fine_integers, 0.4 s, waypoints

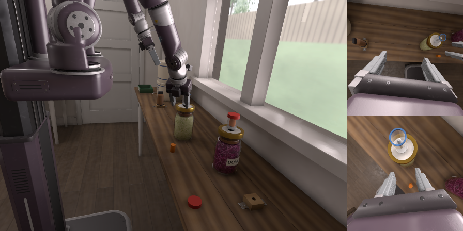R 434 11 954, 28 38 -88, 79 -61 -1, 53. L 386 274 1101, 46 -8 -89, -18 -98 0, 94. Base. Camera 123 -784 1219, 31 88 -35, 95 -31 7
43365,1063,95375,-25602,-12475,-6300,5267,38565,27364,110115,29962,-2632,7375,9400,0,0,0

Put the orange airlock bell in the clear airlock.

38820,-4591,82033,-26518,-11783,-5803,4668,38603,27395,110101,29972,-2631,7377,9400,-13,10,-1
